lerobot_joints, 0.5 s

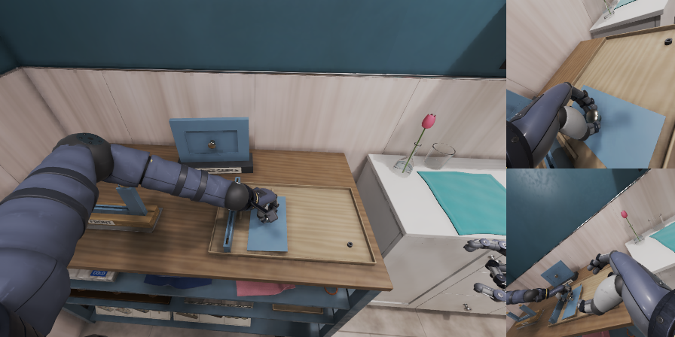R joints -28 44 31 112 128 -52 2, 410 -323 261, 14 97 -20, 99 -11 13, 62, tips 15 8 124, 24 85 125, 7 85 125, -10 40 66, -21 39 60. L joints 81 36 -118 98 30 -35 80, 557 95 51, 3 -10 -99, -92 38 -6, 21, tips 15 -27 124, 23 -63 126, 5 -64 125, -10 -43 56, -22 -41 51. Torso joints 800. Base. Head 16 43. Camera 129 23 666, 70 20 -68, 28 -96 0
{"right_j1.pos": -28.5, "right_j2.pos": 44.0, "right_j3.pos": 30.8, "right_j4.pos": 111.8, "right_j5.pos": 128.2, "right_j6.pos": -51.6, "right_j7.pos": 1.7, "right_grip.pos": 64, "right_thumb_x.pos": 14.7, "right_thumb_y.pos": 8.0, "right_thumb_z.pos": 124.3, "right_index_x.pos": 23.6, "right_index_y.pos": 84.9, "right_index_z.pos": 125.3, "right_middle_x.pos": 6.5, "right_middle_y.pos": 84.9, "right_middle_z.pos": 125.0, "right_ring_x.pos": -9.8, "right_ring_y.pos": 40.0, "right_ring_z.pos": 66.2, "right_little_x.pos": -21.1, "right_little_y.pos": 39.3, "right_little_z.pos": 59.6, "left_j1.pos": 81.5, "left_j2.pos": 36.0, "left_j3.pos": -117.6, "left_j4.pos": 98.3, "left_j5.pos": 30.1, "left_j6.pos": -34.9, "left_j7.pos": 80.3, "left_grip.pos": 22, "left_thumb_x.pos": 15.2, "left_thumb_y.pos": -27.1, "left_thumb_z.pos": 124.3, "left_index_x.pos": 23.5, "left_index_y.pos": -62.8, "left_index_z.pos": 125.5, "left_middle_x.pos": 5.3, "left_middle_y.pos": -64.2, "left_middle_z.pos": 124.7, "left_ring_x.pos": -10.1, "left_ring_y.pos": -43.2, "left_ring_z.pos": 55.9, "left_little_x.pos": -21.8, "left_little_y.pos": -41.3, "left_little_z.pos": 50.9, "t1.pos": 799.7, "forward.pos": 0.0, "left.pos": 0.0, "turn_left.pos": 0.0, "pan.pos": 16.1, "tilt.pos": 43.1}

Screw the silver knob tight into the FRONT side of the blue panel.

{"right_j1.pos": -28.4, "right_j2.pos": 43.9, "right_j3.pos": 30.6, "right_j4.pos": 111.7, "right_j5.pos": 128.1, "right_j6.pos": -51.6, "right_j7.pos": 1.5, "right_grip.pos": 65, "right_thumb_x.pos": 14.7, "right_thumb_y.pos": 8.4, "right_thumb_z.pos": 124.3, "right_index_x.pos": 23.6, "right_index_y.pos": 85.1, "right_index_z.pos": 125.3, "right_middle_x.pos": 6.5, "right_middle_y.pos": 85.1, "right_middle_z.pos": 125.1, "right_ring_x.pos": -9.8, "right_ring_y.pos": 40.0, "right_ring_z.pos": 66.0, "right_little_x.pos": -21.6, "right_little_y.pos": 39.5, "right_little_z.pos": 59.5, "left_j1.pos": 96.7, "left_j2.pos": 24.2, "left_j3.pos": -146.5, "left_j4.pos": 83.3, "left_j5.pos": 30.1, "left_j6.pos": 14.7, "left_j7.pos": 63.6, "left_grip.pos": 7, "left_thumb_x.pos": 16.2, "left_thumb_y.pos": -49.0, "left_thumb_z.pos": 117.3, "left_index_x.pos": 21.2, "left_index_y.pos": -48.7, "left_index_z.pos": 120.6, "left_middle_x.pos": 5.4, "left_middle_y.pos": -54.2, "left_middle_z.pos": 120.7, "left_ring_x.pos": -10.2, "left_ring_y.pos": -43.4, "left_ring_z.pos": 55.7, "left_little_x.pos": -21.4, "left_little_y.pos": -41.3, "left_little_z.pos": 50.9, "t1.pos": 801.5, "forward.pos": 0.0, "left.pos": 0.0, "turn_left.pos": 0.0, "pan.pos": 16.1, "tilt.pos": 43.1}
